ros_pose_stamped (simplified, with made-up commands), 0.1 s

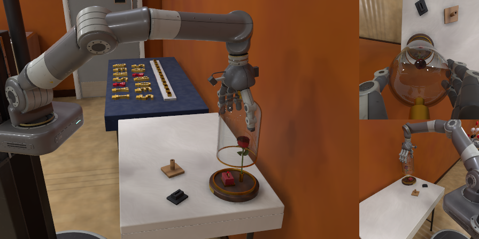R 754 90 292, 10 4 -99, -47 88 -1, 133, tips 0 -77 176, 30 72 178, 0 79 178, -30 72 178. Camera 754 -898 725, -18 89 -42, 98 20 0
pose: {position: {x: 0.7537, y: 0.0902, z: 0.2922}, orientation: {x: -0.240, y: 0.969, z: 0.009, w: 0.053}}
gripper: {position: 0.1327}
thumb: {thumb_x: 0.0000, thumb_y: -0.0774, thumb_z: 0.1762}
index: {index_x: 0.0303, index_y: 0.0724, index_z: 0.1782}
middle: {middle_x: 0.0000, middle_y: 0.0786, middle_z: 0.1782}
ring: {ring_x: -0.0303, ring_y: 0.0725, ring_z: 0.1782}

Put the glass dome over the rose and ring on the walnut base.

pose: {position: {x: 0.7533, y: 0.0909, z: 0.2582}, orientation: {x: -0.240, y: 0.969, z: 0.009, w: 0.054}}
gripper: {position: 0.1177}
thumb: {thumb_x: 0.0000, thumb_y: -0.0630, thumb_z: 0.1782}
index: {index_x: 0.0303, index_y: 0.0640, index_z: 0.1792}
middle: {middle_x: 0.0000, middle_y: 0.0714, middle_z: 0.1795}
ring: {ring_x: -0.0303, ring_y: 0.0641, ring_z: 0.1792}
